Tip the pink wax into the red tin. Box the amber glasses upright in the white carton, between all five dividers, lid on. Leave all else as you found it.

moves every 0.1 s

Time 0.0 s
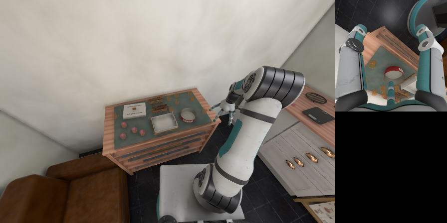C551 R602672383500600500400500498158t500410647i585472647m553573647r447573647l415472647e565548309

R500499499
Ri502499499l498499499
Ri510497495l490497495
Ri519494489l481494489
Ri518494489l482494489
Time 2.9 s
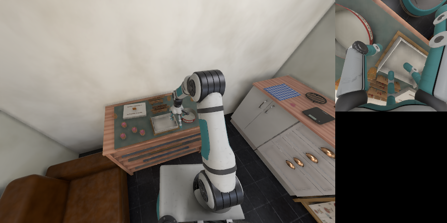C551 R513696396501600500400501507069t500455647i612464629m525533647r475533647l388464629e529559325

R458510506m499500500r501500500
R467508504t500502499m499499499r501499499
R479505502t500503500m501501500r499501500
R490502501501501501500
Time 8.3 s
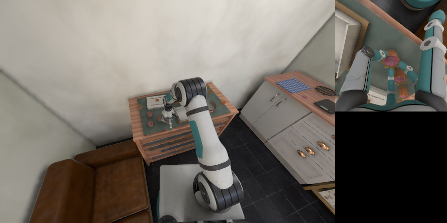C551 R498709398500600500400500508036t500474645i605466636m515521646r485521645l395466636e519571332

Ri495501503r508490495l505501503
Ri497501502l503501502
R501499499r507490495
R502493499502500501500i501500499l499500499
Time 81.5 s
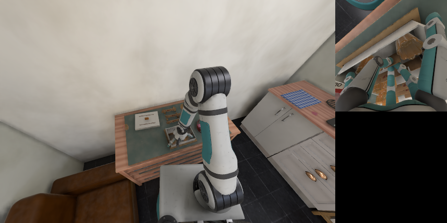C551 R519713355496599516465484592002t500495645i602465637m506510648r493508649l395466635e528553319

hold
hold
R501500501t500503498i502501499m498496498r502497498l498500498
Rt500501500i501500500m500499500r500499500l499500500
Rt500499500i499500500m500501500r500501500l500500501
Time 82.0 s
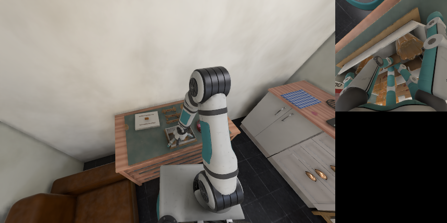C551 R519713356496599516465484592003t500495645i604465636m506510648r493509650l393465634e528553319

Ri498500501r500501499l501500501
R501498500t500498500i499500500m501500499r500501499
R501497500i499500501m501501499r499501499
R501493500t500495500m503503500r498503500
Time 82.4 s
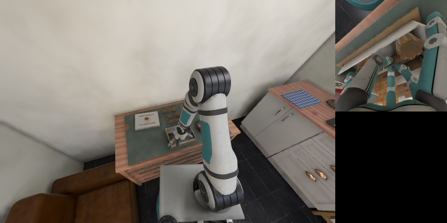C551 R519713355497599516465484592006t500493645i603465636m507511648r492510649l395466635e528553319

R501488500t500491501i504499498m504505500r496505499l497499497
R501480503500500500500t500488501i507499495m505506499r495507498l495498496
R500470509t500489501i508499494m505505499r496506498l494498495
R498470522498501501500i505499495m503503499
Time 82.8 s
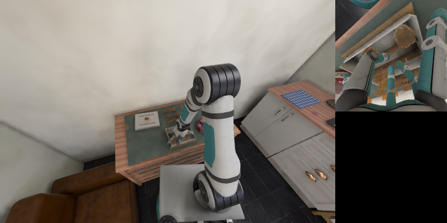C551 R519704359498599516465484592025t500480646i609464633m512517647r488516647l390464631e529548313

R495477540497502501500l497499497
R493489551497503501500i504499496
R493497554498503500500i502499498
R494499554498503500500
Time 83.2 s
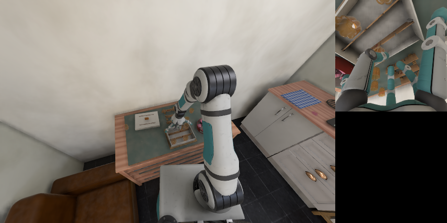C551 R516699381497599512469488594028t500479646i609464633m513518646r487518647l388463629e530551317

R494499553498503500500
R494499552498503500500i504499496
R494500552498503500500
R495504549499503500500
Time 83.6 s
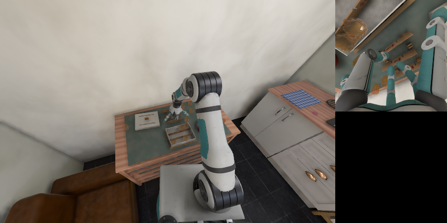C551 R513700405498600508474492596028t500479646i609464632m513518646r487518647l388463629e528562328

R496511544499502500500
R497516531
R498516515500501501500
R500510504
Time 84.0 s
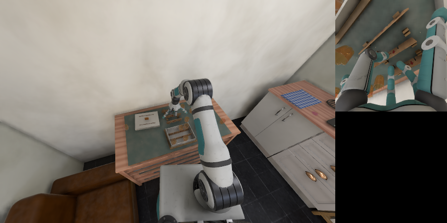C551 R512706416498600506476494597028t500479646i609464632m513518646r487518647l388463629e527575336

R501504500
R501500499501500500500
hold
hold
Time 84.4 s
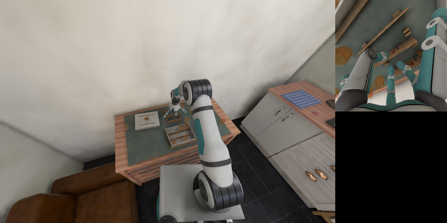C551 R512707416498600507476493597028t500479646i609464632m513518646r487518647l388463629e527576337

R500504499t500503500m498497500r502497500
R499508499t500504500m497496500r503496500
R500509499t500504500r503496500
R501507499t500504500m497496500r503496500
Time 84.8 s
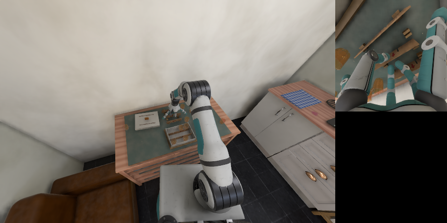C551 R511710416498600507476493597021t500482646i609464632m511515647r489515647l388463629e527578338

R501506499t500504500m497496500r503496500
R501504499t500504500m497496500r503496500
Rt500505500m497496500r504495500
R501500499t500505500m497496500r504495500
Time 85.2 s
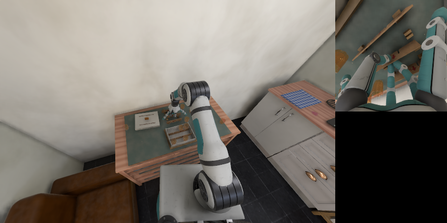C551 R511712416498600507476493597009t500488647i609464632m508510647r492510647l388463629e527579339

R501500499t500505500m497496499r504495499
R501500499t500505500m496495499r505494501
Rt500505500m495495501r505494501
R501498499t500499500m495495502r504496501
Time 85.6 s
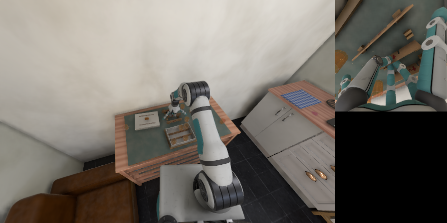C551 R511713416498600507476493597002t500492648i609464632m507508649r494507651l388463629e527580339

R501494499500500499500t500503497i503499497m496497496r505495494l501500501
R501488499t500508494i500500499m494494492r507492491l502501503
R501479499t500512493i497501503m493493490r508491490l505502504
R502473497500499500500t500510495i495502504l506502505
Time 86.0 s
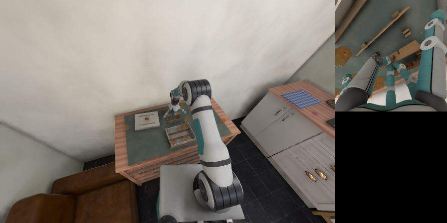C551 R511708416499600507476493597001t500493646i607465635m506507647r494506648l389464631e527576337

R505466492500493500500t500508496i495502504m493493494l506502505
R509465483499484500500i495502503m493492494r507491493l506502505
R515477473499474499500i494502504l506502504
R520493464499466499500i494502504r507490493l506502504
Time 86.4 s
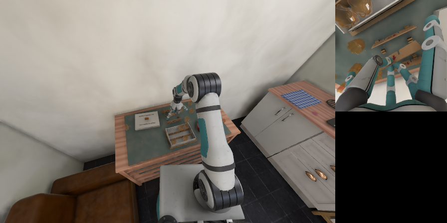C551 R516695407498600506448494585001t500493646i600468640m506507647r494507648l398467638e529565330

R521500461499463499500i493502504l506502504
R521500461499462499500t500507496l507502504
R521500461499461499500
R521500461499462499500i496501502l507502504
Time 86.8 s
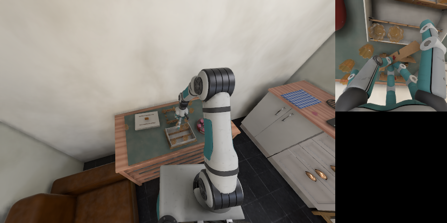C551 R523696392496600503412495548001t500493646i594470643m506507647r494507648l404469641e534556323

R521500461499462500500
R521500461499462500500i496501502m492492493l505502503
R520500464499464500500
R517500468499469500500
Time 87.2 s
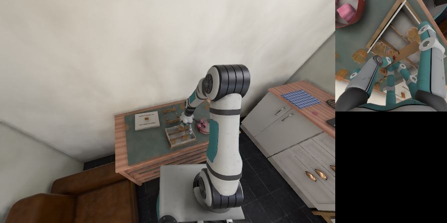C551 R533696374495600500401495488001t500493646i590471645m506507647r494507648l410471645e538550317

R513500477499477501500
R508500485500485501500
R504500492500493500500
hold
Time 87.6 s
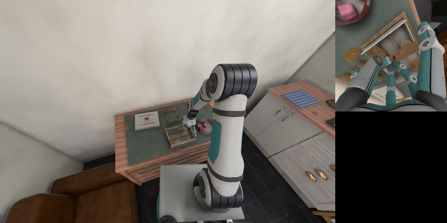C551 R536696368495600499405494469001t500493646i590471645m506507647r494507648l410471645e540548314

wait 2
R501499499
Ri504499498m495495496r505494496l495498497
Ri505498497l494498497
Ri506498497l494498497
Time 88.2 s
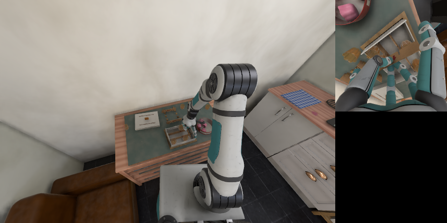C551 R536696368495600498405495469001t500494645i592470644m506508647r494507648l407470643e540548314

Ri505499497l494498497
Rt500506497i505499497l495499497
Rm496495497r503495498
Ri504499497r503495497l498499498
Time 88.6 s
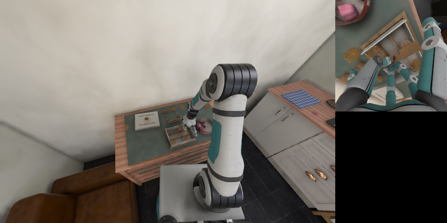C551 R536696368495600498405495469001t500494646i598468641m506508647r494508649l401468640e540548314

Ri504499497l497499498
hold
hold
R501502499501498503500
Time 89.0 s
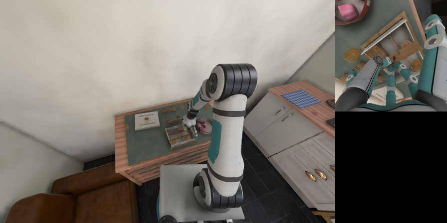C551 R536696368495600498405495469002t500494646i601467638m506509648r494508649l398467638e540548314

R502505498503497506500
R503507498504497508500
R503507498503497507500
R503508499502498504500
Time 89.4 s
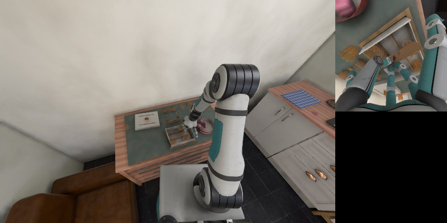C551 R536699368485599502407487465002t500494646i602467638m506509648r494508649l398467638e543549316

R502509499
R500509499
R500507499500501500500
R500504498499502500500
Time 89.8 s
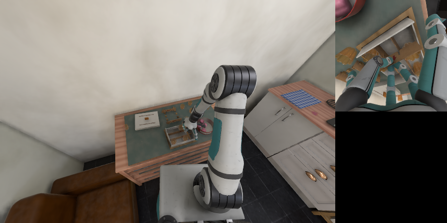C551 R536703368484599503408486464002t500494646i602467638m506509648r494508649l398467638e544551319

R500503498
R500503499497501499500
R500505500496501498500
R500507500496501499500
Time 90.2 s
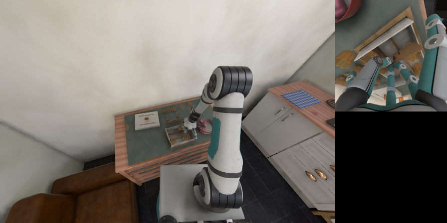C551 R536705368485599499407486467002t500494646i602467638m506509648r494508649l398467638e543553321

R500509500497500501500
R501509499
R501505500500500501500
R501504499500500501500
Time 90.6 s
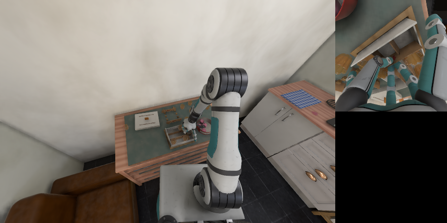C551 R535709368484599496407484467002t500494645i602467638m507509648r494508649l398467638e544556324

R501504499500500501500
R501506499500500502500
R501506500
R501507500499500501500
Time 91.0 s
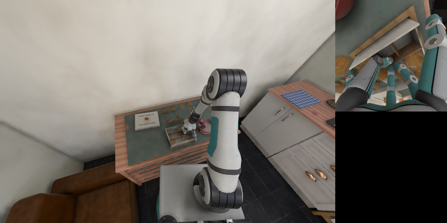C551 R536711368482598496407482467002t500495645i602467638m507509648r494508649l398467638e545558326

R501508499499500501500
R501504499500500501500
hold
hold
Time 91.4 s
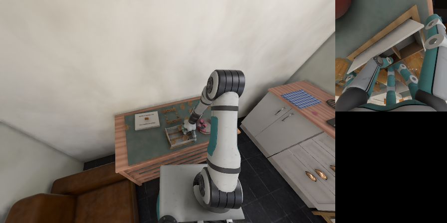C551 R536713368481598495407481468002t500495645i602467638m506509648r494508649l398467638e545559327

Rt500504498i503499497m497496498r503496498l499499499
R501501499t500501499i501500499m499498499r501498499l499500500
Rt500499500i500500501m501500500r500501500l501500500
R500500499i499500501m501500500l501500501
R500499499t500499500m501501499r499501499
R501497499t500499500
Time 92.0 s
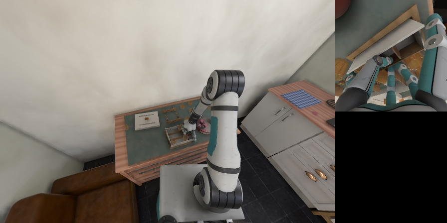C551 R536713368481598495407481468005t500493646i602467637m507510648r493510649l398467638e545560327

R501489498t500497500m502502500r498502500
R501482499500500499500t500492500i503499498m503505499r496505499l497499497
R504480501501501495500t500489501i506498496m505507499r496506499l493498494
R506483503502502490500t500488501i507498495m505507499r495507499l491497493
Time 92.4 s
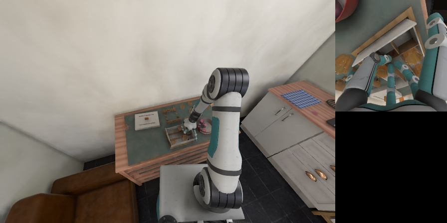C551 R536707368484599496407484468015t500486646i604466636m510514647r490513647l396466636e544555323

R507491504503502488500i507498495m503504500r497505499l492498494
R506499504503502489500i505498495l495499496
R504505502502501493500
R502508501i501499499
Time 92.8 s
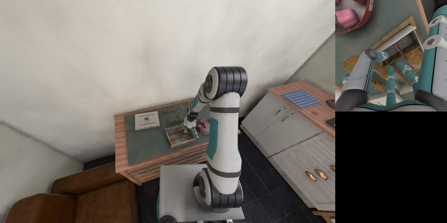C551 R539706370499600500405499470027t500478646i610464632m513518647r487518647l388464630e541554321

R501509499l499499498
R501508499
R501505499l497499497
Rt500498501i501500499
